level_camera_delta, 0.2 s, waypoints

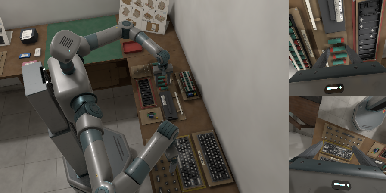R 59 1141 485, 0 100 0, -38 0 93, 128. L 74 1362 1134, 0 100 0, -98 0 -18, 70. Base. Camera 2191, -3 80 60, 100 4 0

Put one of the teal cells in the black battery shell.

R500500500500500500500 L500500500500501500482 B500500500
